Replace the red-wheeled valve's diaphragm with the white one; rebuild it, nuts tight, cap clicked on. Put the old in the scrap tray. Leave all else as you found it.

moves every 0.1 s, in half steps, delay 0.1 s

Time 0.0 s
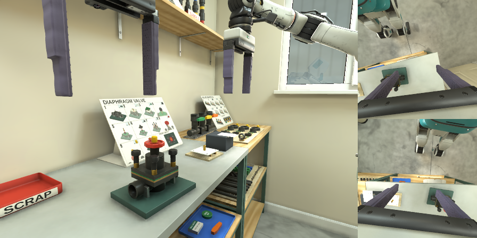C508 R544498403500600500437500422128e613442432 L475498323500600500437500422128e503429253

hold
R500494500 L500494500
R500480500e500482500 L500480500e500482500
R500468500e500466500 L500468500e500466500
R500466500e500462500 L500466500e498462499
R500478500e500474500 L500478500e498474499
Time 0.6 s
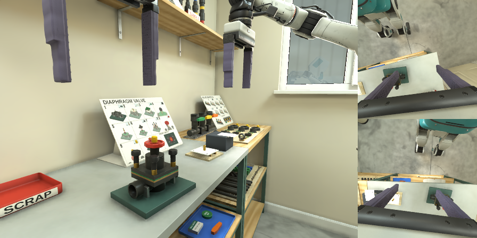C508 R544493403500600500437500422128e613438431 L475493323500600500437500422128e503425253

R500492500
hold
hold
hold
hold
B503500498
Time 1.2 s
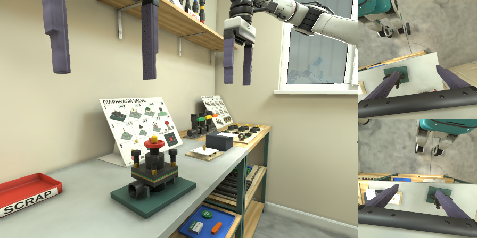C508 R544491403500600500437500422128e613434431 L475492323500600500437500422128e503422253

B514500489
B529499477
B543499466
R497504507 L497504507 B548499462
B544499465
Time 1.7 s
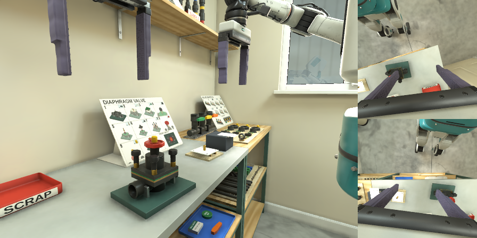C508 R541491414500600500432500426128e612434438 L467491338500600500432500426128e491422267

B533499475
L504496495 B516499488
hold
hold
L501498496
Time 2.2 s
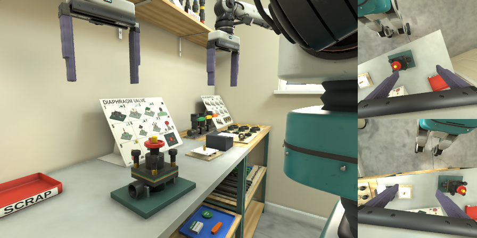C508 R538491429500600499427500432128e611435447 L458492359500600499427500432128e477422286

hold
hold
hold
hold
hold
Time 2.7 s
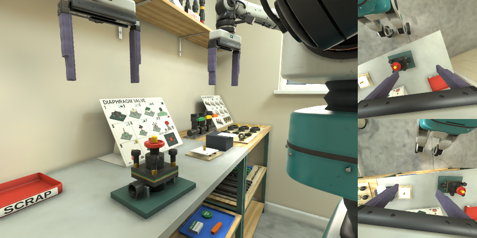C508 R539491428500600500427500432128e611434447 L459491358500600500427500432128e478422285

hold
hold
L500498500502500501500
L500494503504500501500
L500492503506502499500e508494491
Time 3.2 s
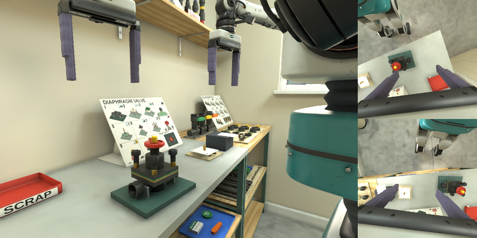C508 R539491428500600500427500432128e611434447 L459491358500600500427500432128e478422285

L500490503507502501500e513490487
L499486504512502502500e514490483
L501482506514504501500e513492477
L501478506514504501500e516490474
L499476507516504503500e520490472
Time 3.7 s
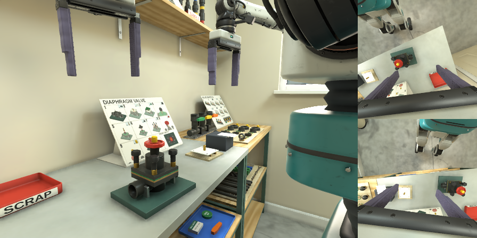C508 R539491428500600500427500432128e611435447 L459488359499600509425506434128e480420281

L500472510520504504500e524490468
L500468510522504505500e525490463
L499464507525504504500e527492460
L499462507526504506500e530496457
L498456509528504507500e531498455
